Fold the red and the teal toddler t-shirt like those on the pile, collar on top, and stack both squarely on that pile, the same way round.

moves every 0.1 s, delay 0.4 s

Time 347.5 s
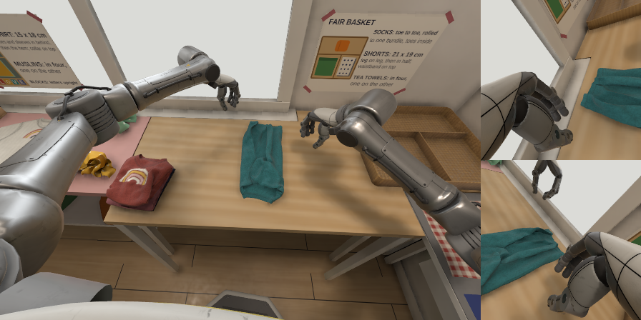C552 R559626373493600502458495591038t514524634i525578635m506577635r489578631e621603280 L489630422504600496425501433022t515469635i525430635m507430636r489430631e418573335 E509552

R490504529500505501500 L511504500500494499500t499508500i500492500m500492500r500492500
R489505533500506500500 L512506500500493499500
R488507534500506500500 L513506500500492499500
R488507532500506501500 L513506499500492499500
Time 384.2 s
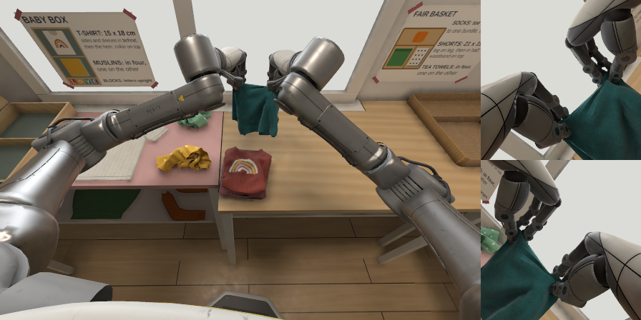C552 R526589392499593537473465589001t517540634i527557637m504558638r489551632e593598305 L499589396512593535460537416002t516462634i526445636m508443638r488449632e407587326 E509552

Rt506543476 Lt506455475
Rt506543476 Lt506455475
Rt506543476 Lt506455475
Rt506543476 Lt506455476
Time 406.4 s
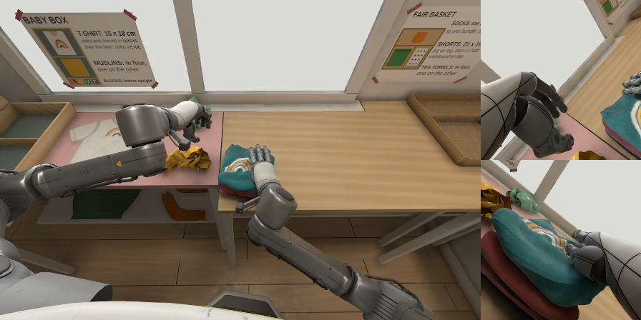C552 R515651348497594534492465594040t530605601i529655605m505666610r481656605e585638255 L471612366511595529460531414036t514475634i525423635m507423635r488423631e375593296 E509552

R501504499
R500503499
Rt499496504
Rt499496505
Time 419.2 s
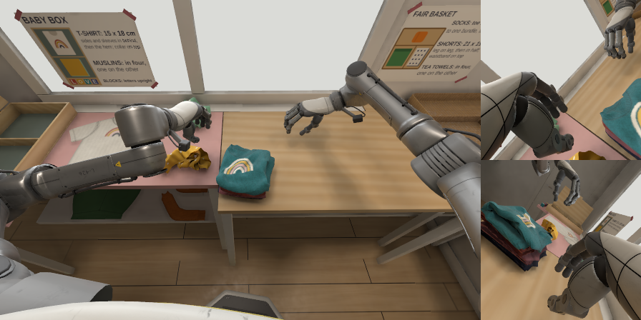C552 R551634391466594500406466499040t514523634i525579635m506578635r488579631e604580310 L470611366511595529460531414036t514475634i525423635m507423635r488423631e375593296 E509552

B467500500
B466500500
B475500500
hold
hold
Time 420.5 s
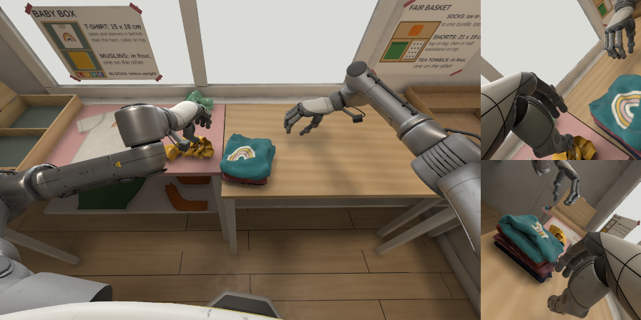C552 R551634390466594500406466499040t514523634i525579635m506578635r488579631e604580309 L470611365511595529460531414036t514475634i525423635m507423635r488423631e375593295 E509552

R500495494500503500500t500498500i500502500m500503500r500502500 L501498496501500500500t499504500i500496500m500496500r500496500
R500493490500506501500t499494500i500505500m500506500r500506500 L502499494502500500500t499508500i500493500m500492500r500492500
R499490486501510502500i500505500m500506500 L505500493503500500500
R497488484501513503500 L506501493503500500500
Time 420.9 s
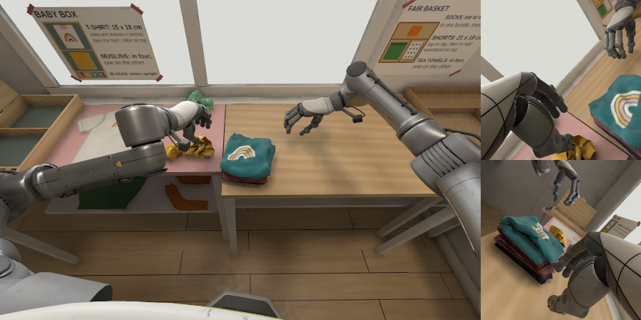C552 R551634391466594500406466499040t514523634i525579635m506578635r488579631e604580310 L470612366511595529460531414036t514475634i525423635m507423635r488423631e375593295 E509552

R496487481500515504500 L507502493504500500500
R494487480500516504500 L507502492505500499500
R492488479501516504500 L507503492505500499500
R491489479501516504500e526497474 L507504492504500500500
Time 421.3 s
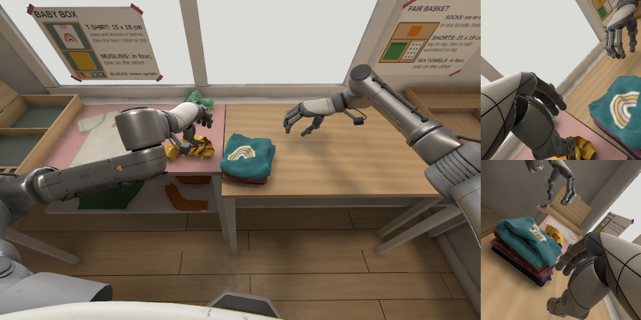C552 R550631388465594503406465507049t513518634i525583635m506583635r488584631e612582304 L471612364511594531460533415049t513481634i525417635m507417635r488416631e376594295 E509552

R491490479501517504500 L507504491504500500500
R490492479501517504500 L507504491504500499500
R488494479500516504500 L508504492505500499500
R486495478500515504500 L508504492505500499500
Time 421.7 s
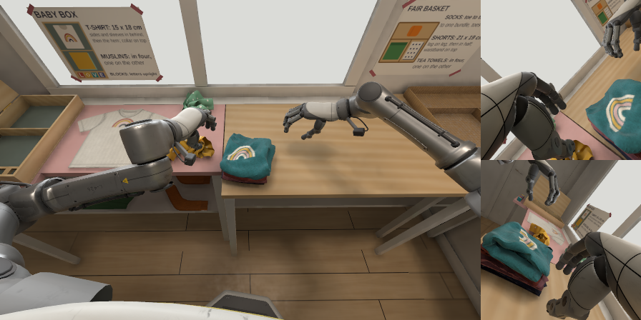C552 R548626381463592512412461529051t513517634i525584635m506585635r488585631e626584291 L474613362512592538461539417051t513483634i525416635m507415635r488415631e378600292 E509552

R485496478501515504500 L508505492504500500500
R485498478502516503500 L508504491504500500500
R483500478502517500500 L509505491
R480501477503517497500 L510505491
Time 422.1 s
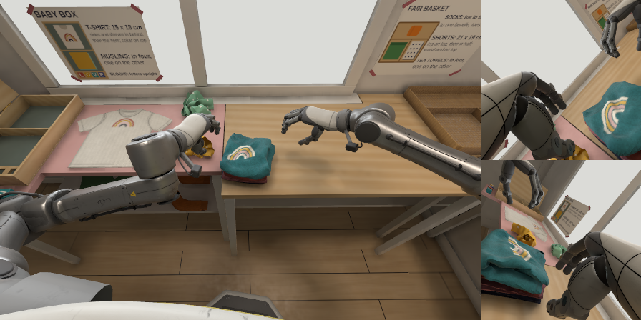C552 R543622373463590521424457549051t513517634i525584635m506585635r488585631e635582281 L478614359513589543461545420051t513483634i525416635m507415635r488415631e381606290 E509552

R475502476504517495500 L511505492
R472503476504517494500 L512506491
R471503476503516494500 L512506491e511508500
R471504477503516494500 L512507491e510507500
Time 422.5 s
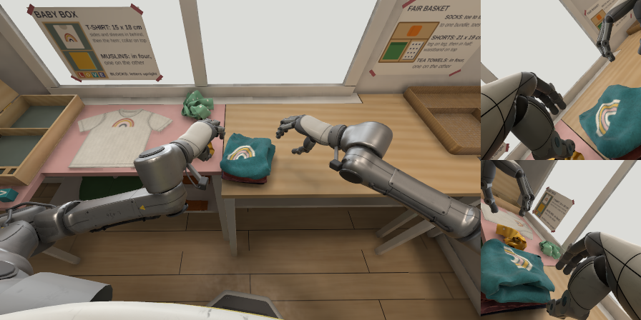C552 R537621363466589531439454565051t513517634i525584635m506585635r488585631e629603269 L481616356513587548461549422051t513483634i525416635m507415635r488415631e384612287 E509552

R474504480503517494500 L511507492
R479505484502516494500 L508509493
R487507489502513495500 L504510495501500500500
R493509493502509496500 L502511496
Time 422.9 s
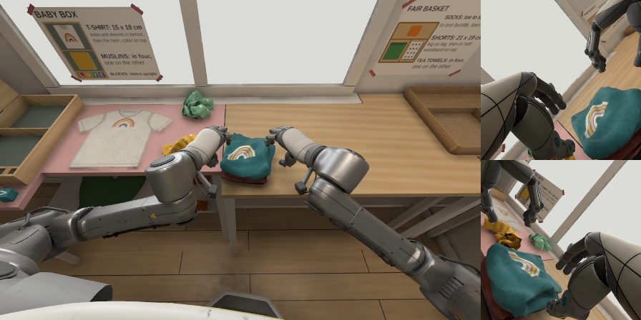C552 R526622353481588543454454575051t513517634i525584635m506585635r488585631e609625262 L487620353513587548461549422051t513483634i525416635m507415635r488415631e390616287 E509552

R497512496502505498500 L502512496502501500500
R500514497502502499500 L501513497
R501512498502500499500e505501492 L500511498502500499500
R501509498 L500508499
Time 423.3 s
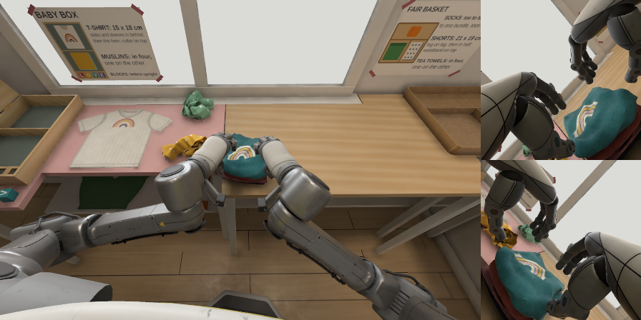C552 R518624347497587549468453582051t513517634i525584635m506585635r488585631e589636257 L490624350513586549461550422051t513483634i525416635m507415635r488415631e393620285 E509552

R501505499
hold
hold
R500499499
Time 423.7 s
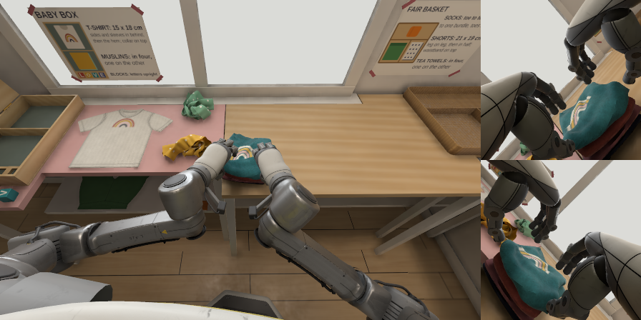C552 R517629346501585552471451582051t513517634i525584635m506585635r488585631e587638253 L490629350514585551461552424051t513483634i525416635m507415635r488415631e392622280 E509552

hold
hold
hold
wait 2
L501500499
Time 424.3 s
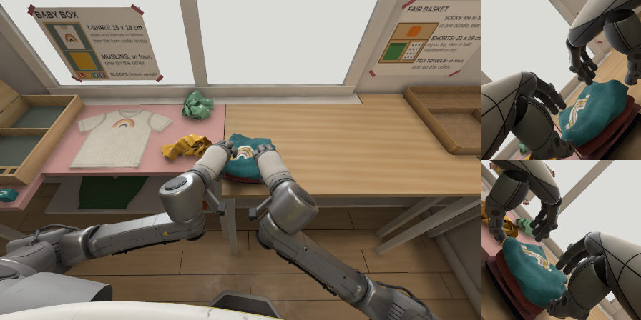C552 R517630346501585552471451582051t513517634i525584635m506585635r488585631e587638252 L490630350514585551461552424051t513483634i525416635m507415635r488415631e392622279 E509552

R501501500 L501501501
R501504501501501500500 L501503502500501500500
R501506502501502500500 L501505503500502500500
R500507502500502500500 L500507504
R500507502 L500507504500501500500e497497503
R501507502500501500500 L501507503500502500500
R501508502500501500500 L501507503
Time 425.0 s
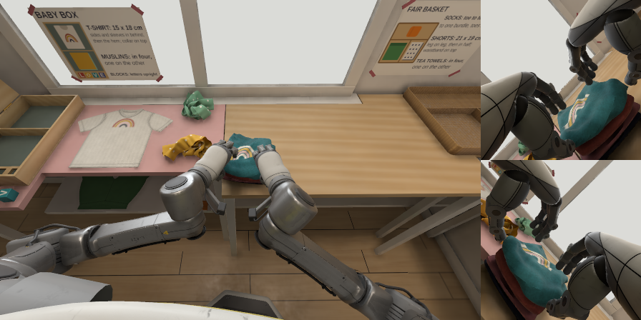C552 R518632347501585553471450582051t513517634i525584635m506585635r488585631e587639252 L490631351514585551460552424051t513483634i525416635m507415635r488415631e392622279 E509552

R501508501500501500500 L501507502
R501508500 L501508501
R501508501 L501508501501501500500
R501508502 L501508501
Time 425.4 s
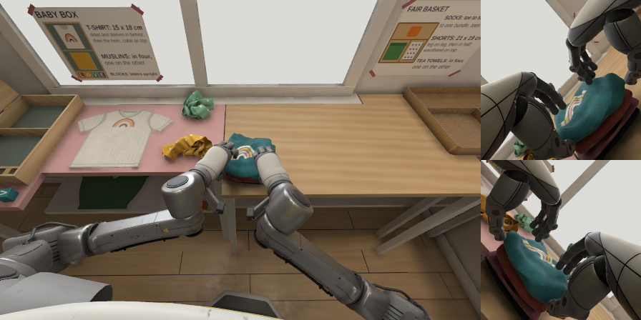C552 R518635348503585552473450583051t513517634i525584635m506585635r488585631e586639251 L491635353515585550459552425051t513483634i525416635m507415635r488415631e391621280 E509552

R501507502500501500500 L501508502
R501506502 L501506503
R500504502 L501504502
R501503501 L501502501
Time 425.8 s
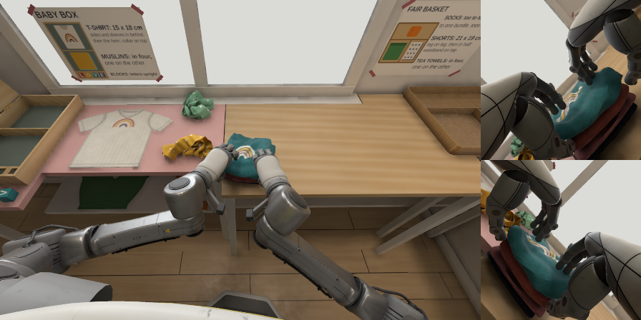C552 R518639349503585552474450583051t513517634i525584635m506585635r488585631e585640249 L491639354516585551458552426051t513483634i525416635m507415635r488415631e391622279 E509552

R501501500 L500501500
hold
hold
hold
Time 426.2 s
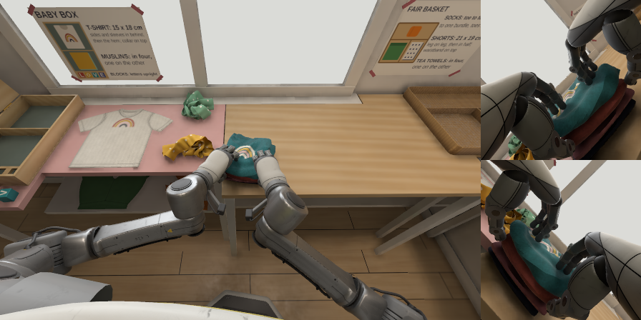C552 R518642350503585552474451583051t513517634i525584635m506585635r488585631e585640249 L491641355516585551458552426051t513483634i525416635m507415635r488415631e392623278 E509552

hold
R501497499t501503500i500499500m500499500r500499500 L500497499t500498500m500501500r500501500
R501495499t501507500i500496500m500495500r500495500 L500495499t501495500i500504500m500504500r500505500
R501495499i500495500e504498504 L500495499m500505500
R501496499t501505500i500495500m500495500r500495500 L500496499t501496500i500504500m500504500r500505500
R502498499t501504500i500495500m500495500r500495500 L500497500t500497500i500504500m500504500r500505500
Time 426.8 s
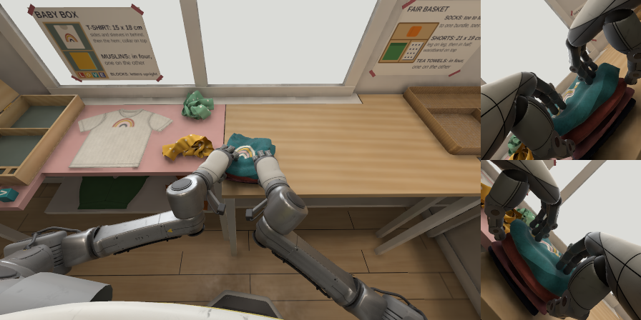C552 R518642350503585552474451583051t513517634i525584635m506585635r488585631e585640248 L491642355516585551458552426051t513483634i525416635m507415635r488415631e392623277 E509552

R502499500t501504500i500495500m500495500r500495500 L500498501t500497500i500504500m500504500r500505500
R501500501t501504500i500495500m500495500r500495500 L500499501t500497500i500504500m500504500r500505500
R501500501t501504500i500495500m500495500r500495500 L501500501t500497500i500504500m500504500r500505500
R501500501t501504500i500495500m500495500r500495500 L501500501t500497500i500504500m500504500r500505500
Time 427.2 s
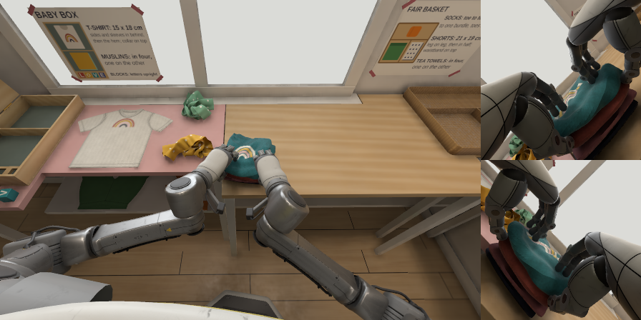C552 R518640350503585552475451583039t514524634i525579635m506579635r488580631e586639250 L491640355516585551458552426042t514478634i525420635m507420635r488421631e391622278 E509552

R501500501t501504500i500495500m500495500r500495500 L500500501t500497500i500504500m500504500r500505500
R501499501t501504500i500495500m500495500r500495500 L500499501t501497500i500504500m500504500r500505500
R501499501t501504500i500495500m500495500r500495500 L500499501t501496500i500504500m500504500r500505500
R501499501t501504500i500495500m500495500r500495500 L500499501i500504500m500504500r500505500
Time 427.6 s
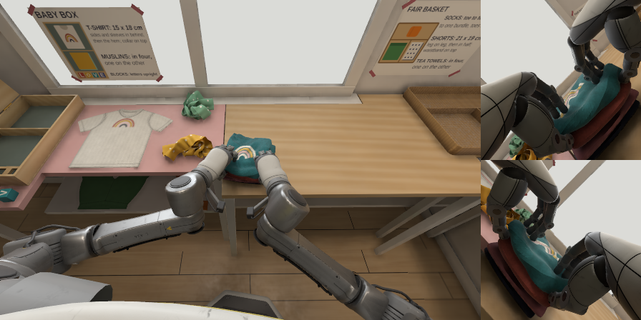C552 R519640351503585552474451583028t515529634i525572635m506573635r489573631e586639250 L491640356516585551458552426033t514475634i525425635m507425635r488427631e391622278 E509552

Rt501504500i500495500m500494500r500495500 L500499501t501496500i500504500m500504500r500505500
R501499500t501504500i500494500m500494500r500495500 L500499501t501496500i500504500m500504500r500505500
R501499501t501505500i500494500m500494500r500495500 Li500504500m500504500r500505500
R501498501t501505500i500494499m500494499r500495500 L501499501t501496500i500504500m500505500r500506500e499497506
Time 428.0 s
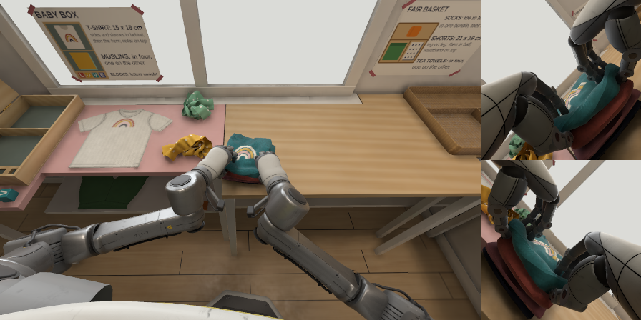C552 R519641352503585552474451583017t516533634i525567636m506567636r489567631e586639251 L491640357516585551458552426025t515471634i525430635m506430635r488434631e392622279 E509552

R501498500t501506500i500493499m500493499r500495500 L501498501t501496500i500504500m500505500r500506500e499497506
R501498500t501507499i500493499m500493499r500494500 Lt501496500i499504500m500505500r500506500
R501498500t501503499i500493499m500493499r500494500 L501498500t501496500i499504500m500505500r500506500
R500498500i499492498m500492498r500495500 L501498500t501496500i500505500m500505500
